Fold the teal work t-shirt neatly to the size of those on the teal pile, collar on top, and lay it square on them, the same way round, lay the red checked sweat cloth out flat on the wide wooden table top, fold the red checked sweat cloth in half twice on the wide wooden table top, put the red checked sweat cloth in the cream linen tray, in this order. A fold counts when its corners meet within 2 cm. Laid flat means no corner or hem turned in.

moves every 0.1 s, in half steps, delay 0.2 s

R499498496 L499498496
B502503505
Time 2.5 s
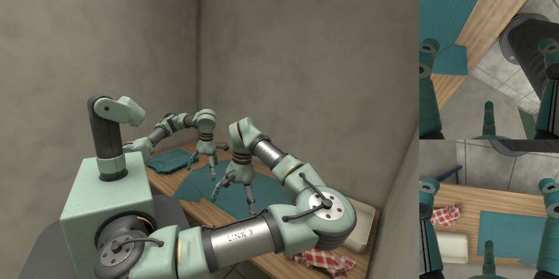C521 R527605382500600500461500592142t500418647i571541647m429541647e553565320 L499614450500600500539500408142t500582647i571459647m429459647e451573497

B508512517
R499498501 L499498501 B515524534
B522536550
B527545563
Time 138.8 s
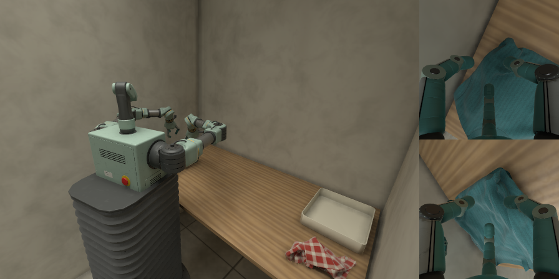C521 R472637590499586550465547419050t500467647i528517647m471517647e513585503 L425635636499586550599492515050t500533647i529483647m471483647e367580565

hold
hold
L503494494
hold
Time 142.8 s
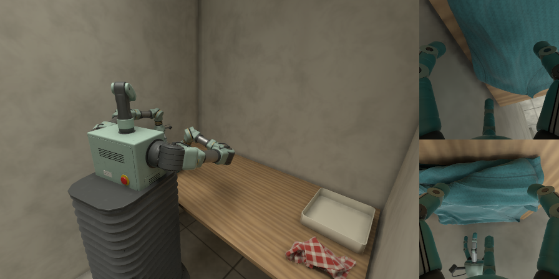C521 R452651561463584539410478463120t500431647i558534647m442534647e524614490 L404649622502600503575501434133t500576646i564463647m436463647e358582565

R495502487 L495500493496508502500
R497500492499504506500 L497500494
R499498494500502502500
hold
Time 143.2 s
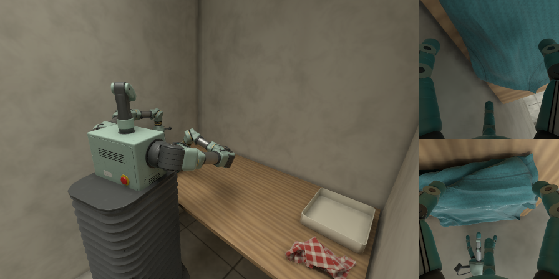C521 R451652559461583540409473468133t500426647i565537647m435537647e525617488 L402650621501600500571500430142t500582646i571459647m429459647e359582565

hold
hold
B500499498
B498491490
B496477475
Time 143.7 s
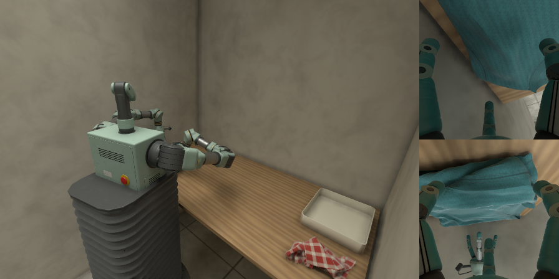C521 R451652558461583540409472468134t500425647i565537647m435537647e525618488 L402650621501600500571500430142t500583646i571459647m429459647e358582565

B492461458
B489449444
B487441436
B486439434
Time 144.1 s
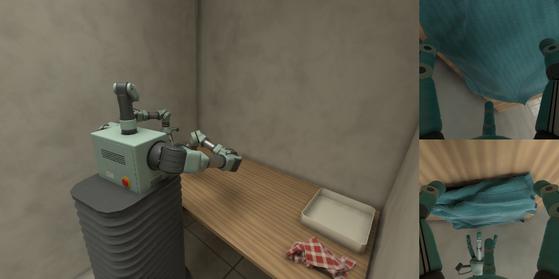C521 R468653549465583542407472476134t500425647i565537647m435537647e534618475 L424651615501600499565499424142t500583646i571459647m429459647e373582563

B487443437
L486500501500500500500 B489452446
B492464460
B496479477
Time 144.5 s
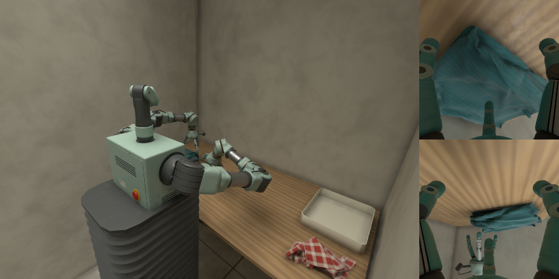C521 R506652519472582549404471493134t500425647i565537647m435537647e556618437 L476650592500600500550500414142t500583646i571459647m429459647e413582552

hold
hold
hold
hold
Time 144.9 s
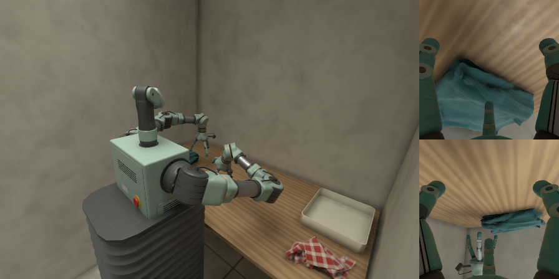C521 R516652509475583550404472499134t500425647i565537647m435537647e563618420 L490650584500600500545500411142t500583646i571459647m429459647e430582545

hold
hold
hold
hold
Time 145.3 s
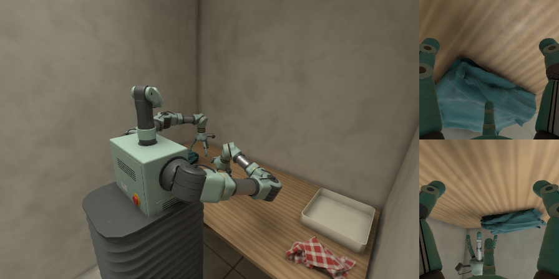C521 R516652510475583550404472498134t500425647i565537647m435537647e563618420 L489650585500600500545500411142t500583646i571459647m429459647e430582546

hold
R494498499t500502500i498499500m502499500 L492496494500498500500t500497501i496502501m504502501
R490498500500498500500t500508501i491495502m509495502 L489494488500496500500t500491503i488506504m512507504
R484498500t500502500i499500500m502499500 L480492484500492500500t500495501i497501501m503501501
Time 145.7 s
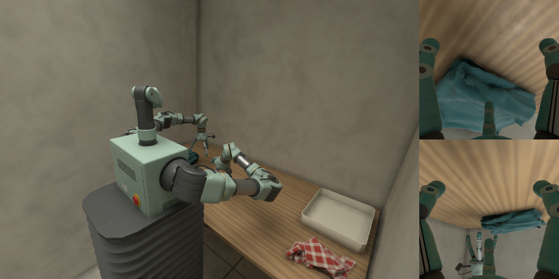C521 R516652510475583550404472498134t500425647i565537647m435537647e563618420 L489650585500600500545500411142t500582646i571459647m429459647e430582546

R478498503502496502500t500509501i489494502m511494502 L475492481500490500500t500491502i489506503m511506503
R471500507502494502500t500499499i500501499m500501499 L466492477500486500500t500502498i503498497m497498497
R465500508502494502500t500503501i494497501m506497501 L459492474500484500500t500500498i503499497m498499497
R459502509502492502500t500513501i483490500m517490500 L452492470500482500500t500500498i504498497m497498497
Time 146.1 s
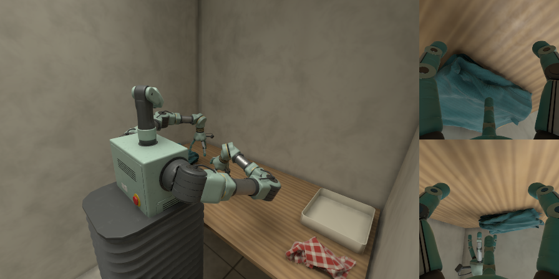C521 R513653511474583550404472497117t500433648i557533649m443533648e563618421 L486650583500600500549500413127t500573649i561464650m439464650e426581546

R455502510502492502500t500501499i502501499m499501499 L447492467500480500500t500496499i499501498m501501498
R450502513502492502500t500506499i494496499m506496499 L443492464500478500500t500495500i497502500m503502500
R448502514502492502500t500496498i507504498m492504498 L440490462500476500500t500495500i496502500m504502500
R446502514502492502500t500498499 L440490460500476500500i496502500m504502500
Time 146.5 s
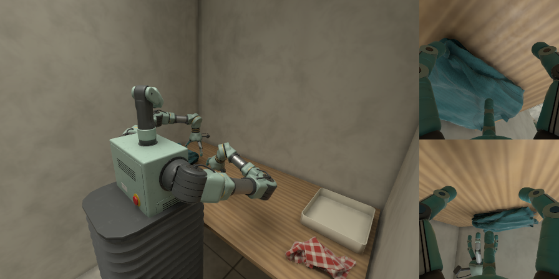C521 R506653513471582550405471492103t500438648i551530649m450529648e560620425 L478649579500600500558500419129t500572647i563463647m437464647e416580547

R448502514502490502500t500498500i504502499m496502499 L440490460500476500500m504502500
R446502514502490502500 L440492460500476500500t500499500i496502500m504502500
R446502514502490502500t500503500i498499500m502499500 L438490461500474500500t500495500i496502500m504503500
R445502512502490502500t500506500i496498500m504498500 L438490461498474500500t500497500i496502500m504503500
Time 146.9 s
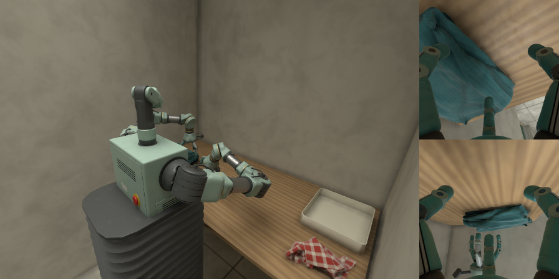C521 R497654516468581549405470487110t500437647i554531647m446531647e556621430 L468648573500600500569500428120t500568647i559466647m442466647e403580547

R446502514504492501500t500504500i498499500m502499500 L438490461498474500500t500494500i496502500m504503500
R448502514505492503500t500504500i495497500m505497500 L438492461498476502500t500498500i496502500m504502500
R446502514505492503500t500510500i486492500m514492500 L440492462500476502500t500494500i496502500m505502500
R448502514502490502500t500499500i498499500m502499500 L440490460500476500500t500498500i496503500m505502500
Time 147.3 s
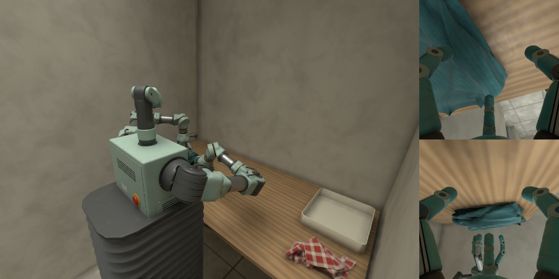C521 R488655519465580548406470482102t500442647i552530647m449530647e551622435 L457647567500600500579500439109t500563647i554468647m446469647e391580546

R448502514502490502500t500507499i490494499m510494499 L440490462500476500500t500494500i496503500m504503500
R446502514502490502500t500498500i504502500m496503500 L438490461500476500500t500498500i496503500m504502500
R445502512502490502500t500500499i502501500m498502500 L438490463498476500500t500494500i496502500m504503500
R447502512502492502500t500498500 L440490462500476500500t500498500i496502500m504502500
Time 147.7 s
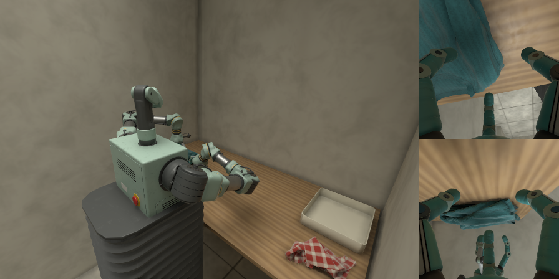C521 R479656522461579547408469476084t500448647i542524647m458524647e546624440 L447646561500600500587500450098t500558647i550471647m452472647e380581542

R449502511502492502500t500501500i499500500m501499500 L443490464500476500500t500494500i496502500m504503500
R456502512502492502500t500505500i494496499m506496499 L447492467500478500500t500498500i496502500m504502500
R459502509502492502500t500504501i498499500m502498500 L454492469500482500500t500494500i496502500m504502500
R465502508502494502500t500505500i495497500m505497500 L461494474498484502500i496503500m504502500
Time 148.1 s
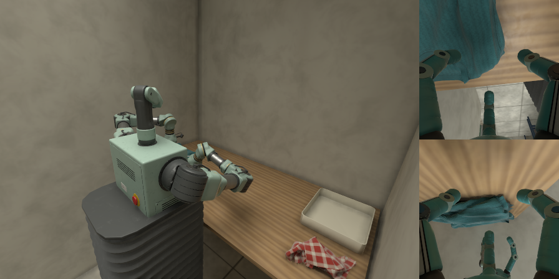C521 R470657525458578546410468471089t500447646i545526647m455526647e540625444 L437645555501600501593500463088t500553647i545474647m456475647e369583538

R471500507502496502500t500502500i499500500m501500500 L468494476498488502500t500495500i496503500m504503500
R477498505502496502500t500503499i495497499m505497499 L473494481498490502500t500495500i496503500m504502500
R482498504t500501500i501501500m499501500 L480494486500492500500t500495500i496502500
Rt500499500i502501500 L488496490t500493499i490505499m509505499
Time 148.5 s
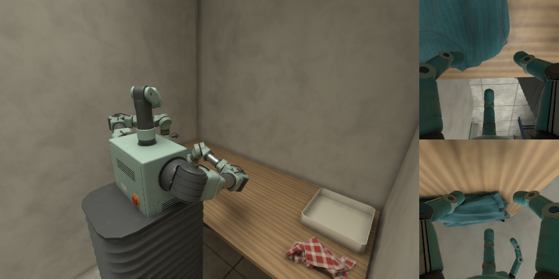C521 R464657527456577546411468467078t500452647i540523647m460523647e536626447 L430644552500600500596500472077t500547647i541477647m461477647e362584534

Rt500499500 Lt500498500i498501500m501500500
hold
Lt500502500
Lt500501500m498499500
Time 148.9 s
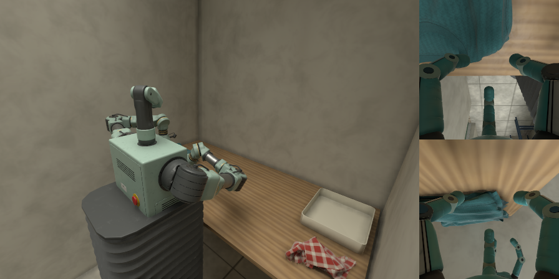C521 R462657527455577545411468466080t500452646i541524646m459524647e534626448 L428644550500600500597500475065t500542646i535480646m465480646e360585533

Lm499500500
hold
Lt500499500i499501500m501501500
L502500498i499500500
L503502497
L505508497t500496499i494503499m505503499
L505514497t500499500i500501500m501500500
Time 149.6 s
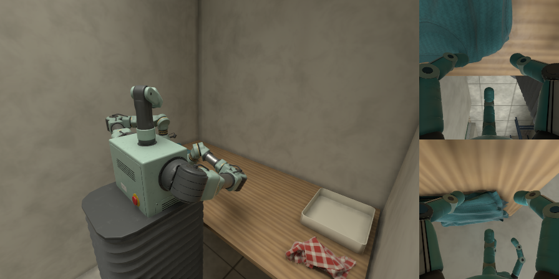C521 R462657527455577545411468466080t500452646i541524646m459524647e534626448 L428644550500600500597500474068t500542647i536479647m464479647e360585533

L507522496t500496499i496503499m504503499
L510528498t500500501i500500501m500500501
L510532498i501499500
L510534498t500500501i500500501m500500501
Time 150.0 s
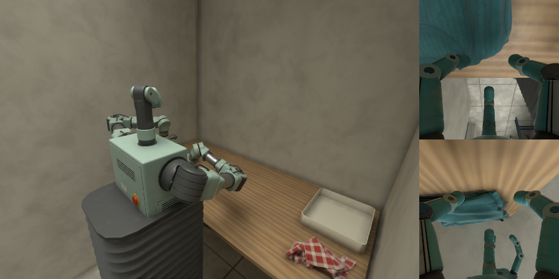C521 R462657527455577545411468466080t500452646i541524646m459524647e534626448 L429647550500600500597500474061t500539646i533481646m467481646e361585533

L510536498t500499500
L510538498i499501500
L508540498t500498500
L505542497t500499500i498501500m502501500
